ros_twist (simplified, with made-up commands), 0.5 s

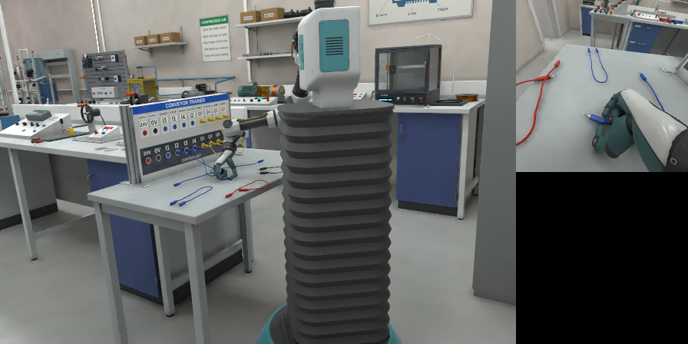R 341 -323 776, -26 40 -88, 84 55 0, 8, tips 18 30 106, 18 63 107, 7 44 74, -10 40 66, -21 39 59. Base. Camera 321 1454 1256, -6 -97 -25, -100 7 -6

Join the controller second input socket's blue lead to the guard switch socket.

twist: {linear: {x: 0.000, y: 0.000, z: 0.000}, angular: {x: 0.00, y: 0.00, z: 0.00}}
gripper: {position: 0.000}
thumb: {thumb_x: 0.000, thumb_y: 0.011, thumb_z: -0.001}
index: {index_x: 0.002, index_y: -0.016, index_z: 0.001}
middle: {middle_x: 0.000, middle_y: 0.000, middle_z: 0.000}
ring: {ring_x: 0.000, ring_y: 0.000, ring_z: 0.000}
little: {little_x: 0.000, little_y: 0.000, little_z: 0.000}
cmd_vel: {linear: {x: 0.000, y: 0.000}, angular: {z: 0.000}}
